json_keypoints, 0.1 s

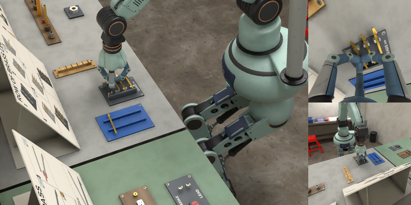R 481 125 831, 0 -1 -100, -75 66 0, 1, tips 0 -6 132, 9 6 132, -7 4 132. Camera 615 1378 2005, -15 -69 -71, -98 18 4
{"arm": {"points": [480.6, 126.1, 951.3, 488.4, 118.6, 831.4, 473.0, 132.2, 831.3], "thumb": [0.0, -6.0, 132.4], "index": [9.1, 6.0, 132.2], "middle": [-7.0, 3.8, 132.1]}}

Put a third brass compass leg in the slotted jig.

{"arm": {"points": [482.0, 126.0, 945.3, 489.5, 118.6, 825.4, 474.7, 132.0, 825.3], "thumb": [0.0, -2.8, 130.3], "index": [5.5, 3.2, 129.1], "middle": [-3.4, 1.9, 129.3]}}
